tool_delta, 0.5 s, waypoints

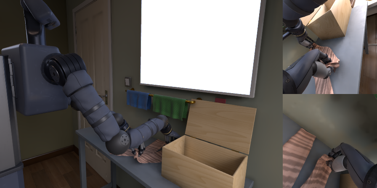R 182 469 915, 3 100 2, 73 -4 68, 0, tips 16 42 122, 21 57 125, 5 55 125, -13 52 122, -28 54 109. L -20 468 832, 4 100 0, -100 4 4, 2, tips 16 -42 122, 21 -59 124, 4 -58 124, -13 -56 122, -28 -57 109. Camera 506, 0 15 99, 100 -1 0

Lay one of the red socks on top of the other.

R512500487500500497500t502515494i499489496m500496498r500501500l500501500 L491507486500500500498t501487494i499509497m500503499r500500500l500500500
